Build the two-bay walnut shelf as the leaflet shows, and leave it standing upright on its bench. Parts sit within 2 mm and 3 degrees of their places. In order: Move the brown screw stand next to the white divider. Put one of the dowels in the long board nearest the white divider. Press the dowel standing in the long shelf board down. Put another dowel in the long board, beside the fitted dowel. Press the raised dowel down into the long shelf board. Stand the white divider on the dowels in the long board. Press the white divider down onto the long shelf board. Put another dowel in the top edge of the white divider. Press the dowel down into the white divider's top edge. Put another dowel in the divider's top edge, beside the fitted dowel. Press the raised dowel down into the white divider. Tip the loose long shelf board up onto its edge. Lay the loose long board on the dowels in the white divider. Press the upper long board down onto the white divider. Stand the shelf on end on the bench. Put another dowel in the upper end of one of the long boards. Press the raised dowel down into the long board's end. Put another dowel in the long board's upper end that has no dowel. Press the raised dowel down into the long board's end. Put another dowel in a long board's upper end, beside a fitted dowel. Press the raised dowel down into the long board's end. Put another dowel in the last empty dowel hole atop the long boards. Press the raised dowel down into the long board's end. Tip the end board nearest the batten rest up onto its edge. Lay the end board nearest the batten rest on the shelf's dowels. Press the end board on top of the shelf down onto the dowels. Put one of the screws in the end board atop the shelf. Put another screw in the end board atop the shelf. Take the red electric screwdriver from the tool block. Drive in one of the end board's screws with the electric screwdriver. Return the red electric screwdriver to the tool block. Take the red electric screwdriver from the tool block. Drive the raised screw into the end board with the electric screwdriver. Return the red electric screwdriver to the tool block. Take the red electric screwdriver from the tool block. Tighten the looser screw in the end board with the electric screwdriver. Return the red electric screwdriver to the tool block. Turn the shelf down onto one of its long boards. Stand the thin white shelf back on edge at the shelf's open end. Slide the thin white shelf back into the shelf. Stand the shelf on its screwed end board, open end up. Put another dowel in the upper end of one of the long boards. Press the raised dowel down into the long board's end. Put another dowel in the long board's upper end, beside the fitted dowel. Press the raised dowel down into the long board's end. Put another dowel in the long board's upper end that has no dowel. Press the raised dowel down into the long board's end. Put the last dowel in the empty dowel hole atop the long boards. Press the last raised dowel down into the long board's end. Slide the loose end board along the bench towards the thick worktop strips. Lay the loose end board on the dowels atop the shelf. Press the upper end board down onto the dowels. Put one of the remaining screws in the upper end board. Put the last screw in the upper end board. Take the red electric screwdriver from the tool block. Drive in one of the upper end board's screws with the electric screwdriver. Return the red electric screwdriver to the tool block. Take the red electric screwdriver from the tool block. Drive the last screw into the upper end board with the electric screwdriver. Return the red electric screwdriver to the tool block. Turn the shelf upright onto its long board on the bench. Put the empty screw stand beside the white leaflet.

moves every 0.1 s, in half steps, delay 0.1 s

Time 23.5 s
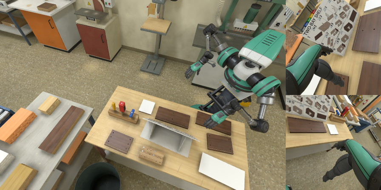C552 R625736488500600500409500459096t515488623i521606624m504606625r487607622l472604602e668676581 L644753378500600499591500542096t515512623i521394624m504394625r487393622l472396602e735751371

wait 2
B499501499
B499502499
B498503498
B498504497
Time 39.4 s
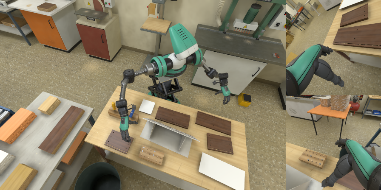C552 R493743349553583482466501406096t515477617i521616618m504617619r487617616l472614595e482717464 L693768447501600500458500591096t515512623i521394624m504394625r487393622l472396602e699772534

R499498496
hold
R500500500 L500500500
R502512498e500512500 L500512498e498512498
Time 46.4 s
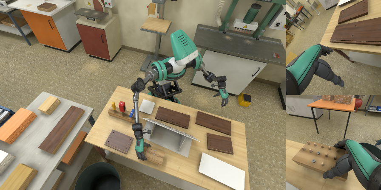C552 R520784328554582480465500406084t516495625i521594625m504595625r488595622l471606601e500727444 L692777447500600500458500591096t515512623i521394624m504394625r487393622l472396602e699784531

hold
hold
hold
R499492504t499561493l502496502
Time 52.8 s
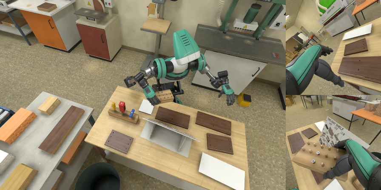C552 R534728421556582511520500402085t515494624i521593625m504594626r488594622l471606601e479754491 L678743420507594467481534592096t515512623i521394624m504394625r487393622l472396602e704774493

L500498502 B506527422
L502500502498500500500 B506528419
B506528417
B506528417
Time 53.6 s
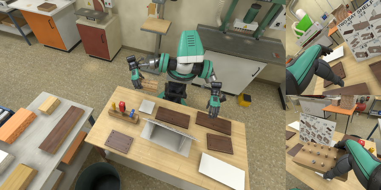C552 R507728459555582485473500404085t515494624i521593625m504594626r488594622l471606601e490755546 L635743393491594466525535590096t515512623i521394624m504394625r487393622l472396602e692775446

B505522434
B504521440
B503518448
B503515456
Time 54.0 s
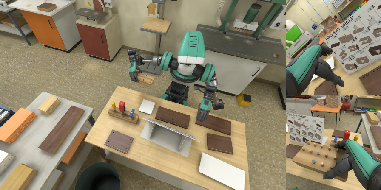C552 R501728477551582474455500411085t515494624i521593625m504594626r488594622l471606601e501755565 L614743388485594469542535584096t515512623i521394624m504394625r487393622l472396602e681775430

B502512466
B501509475
B501505485
hold
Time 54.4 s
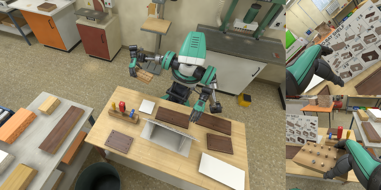C552 R500728486549582470447500415085t515494624i521593625m504594626r488594622l471606601e507755572 L604744387482594470549535580096t515512623i521394624m504394625r487393622l472396602e676775424

hold
hold
hold
R487516492500498500500
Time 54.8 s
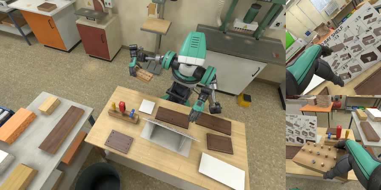C552 R500728487549582470447500415085t515494624i521593625m504594626r488594622l471606601e507754572 L604743387482594470550535580096t515512623i521394624m504394625r487393622l472396602e676775423

R470538482500494498500
R455558474498490498500t499560494r500492500l503497502
R445566471498490498500
R444570468498490500500
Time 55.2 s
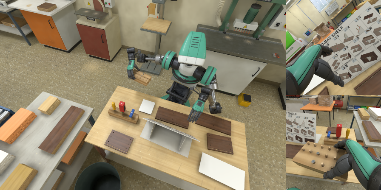C552 R493737482550582472451500413085t515494624i521594625m504594626r487595622l472606601e507758571 L604743387482594470549535580096t515512623i521394624m504394625r487393622l472396602e676775423

R446568469498490500500
R446568469498490500500
R446570469498490500500t502559494l500497502
R448572469500490500500
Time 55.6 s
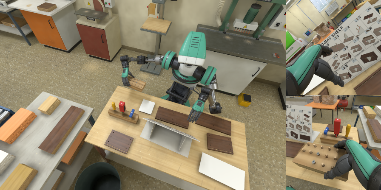C552 R481753476553581476458500409085t513495624i521594625m504594626r487595622l473607600e506761566 L604743387482594470549535580096t515512623i521394624m504394625r487393622l472396602e676775423

R449572471500492500500
R459566476498494500500
R470564482498494500500t503559494m501481498
R480562487
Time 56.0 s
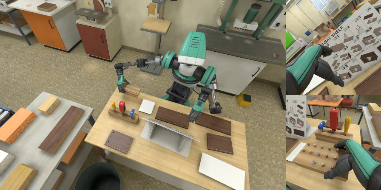C552 R471769470554581479464500407085t513495624i521594625m504595626r487595622l472607600e506765558 L604743387482594470549535580096t515512623i521394624m504394625r487393622l472396602e676775423

R489564492
R494564497
R498560500t504559495
R500546502
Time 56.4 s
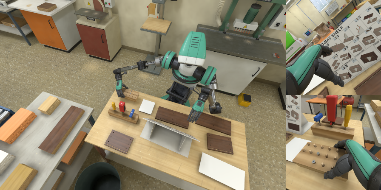C552 R469784469554581480465500406085t514495624i521594625m504595626r487595622l472607600e508770557 L604743387482594470549535580096t515512623i521394624m504394625r487393622l472396602e676775423

R502532502
R502522502
R502516500
R502508500
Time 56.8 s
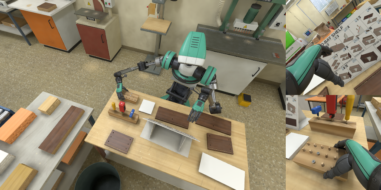C552 R469792469554581480465500406085t515495625i521594625m504595626r487595622l472607601e509772557 L604743387482594470549535580096t515512623i521394624m504394625r487393622l472396602e676775423

hold
hold
R500500502
R500502502
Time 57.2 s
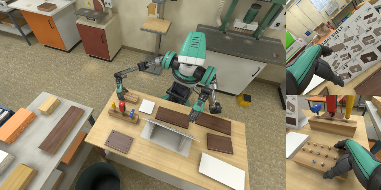C552 R469792469555581480465500406085t516495625i521594625m504595626r487595622l471606601e509772557 L604743387482594470549535580096t515512623i521394624m504394625r487393622l472396602e676775423

hold
hold
hold
R502504500500500500500t500530502i499482501m500490500r500495500l500499501
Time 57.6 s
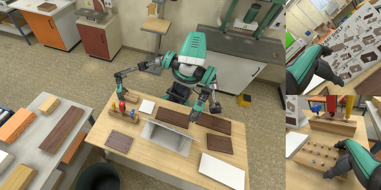C552 R469792469555581480465500406085t517495625i521594625m504595626r488595622l471606601e509772557 L604743387482594470549535580096t515512623i521394624m504394625r487393622l472396602e676775423

Rt499500500i500499500m500499500r499500500l499500500
Rt500499500i500501500m500501500r500501500l500501499
Rt499499500i500501500m500501500r500502500
Rt499500500i500502500m500502500r500502500l501503498
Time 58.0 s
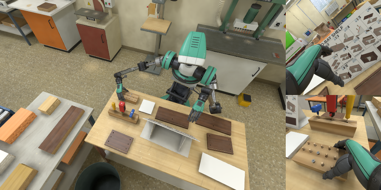C552 R469792469554581480465500406090t517491624i521596625m504596626r487596621l471607601e509772557 L604743387482594470549535580096t515512623i521394624m504394625r487393622l472396602e676775423

Rt499500500i500502500m500503500r500503500l500504497
Rt498494497i500510498m500510499r500509500l500509493
Rt498487493i500514495m500515496r500515496l500513488
Rt498487492i500513495r500513496
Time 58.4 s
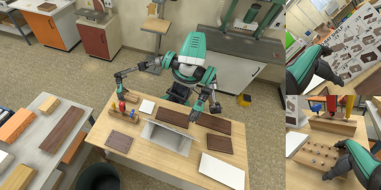C552 R469793469555581480465500406096t516487622i521603624m504603625r487603622l471613596e509773557 L604743387482594470549535580096t515512623i521394624m504394625r487393622l472396602e676775423

Rt499494497i500507497m500507497l500504496
Rt502501501l500498502
Rt501503502l501496504
R500500500t502502501l500497503
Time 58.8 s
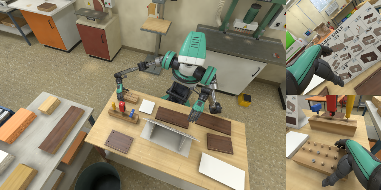C552 R469793469555581480465500406096t516479618i522613620m504613622r487613618l472617592e509773557 L604743387482594470549535580096t515512623i521394624m504394625r487393622l472396602e676775423

Rt499501500l500497503
Rl500496503
Rl500496503
Rt499500500
hold
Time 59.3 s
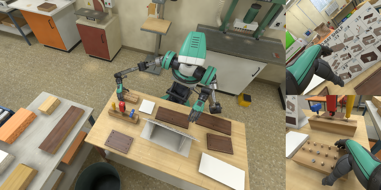C552 R469793469555581480465500406096t515481619i522613620m504613622r487613618l472611597e509773557 L604743387482594470549535580096t515512623i521394624m504394625r487393622l472396602e676775423

R498490502
R491472505
R485458506
R485452506
R487444504
